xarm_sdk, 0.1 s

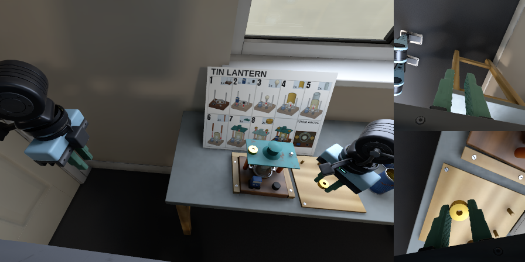R 455 -339 85, 1 1 -100, 81 58 1, 25. L 391 303 206, 0 1 -100, 100 7 0, 17. Base. Head 6 50. Camera 200 8 581, 64 7 -77, 11 -99 0
right.set_servo_cartesian([454.8, -339.1, 85.3, 179.4, 0.0, 125.7])
right.set_gripper_position(191)
left.set_servo_cartesian([390.8, 303.5, 205.7, 179.7, -0.3, 94.2])
left.set_gripper_position(128)
base.move(0.0, 0.0, 0.0)
head.move(6.1, 49.9)

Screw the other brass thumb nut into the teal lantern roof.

right.set_servo_cartesian([471.4, -316.2, 134.3, 179.4, 0.0, 140.7])
right.set_gripper_position(130)
left.set_servo_cartesian([390.8, 303.7, 205.7, 179.7, -0.3, 94.2])
base.move(0.0, -0.1, 0.0)
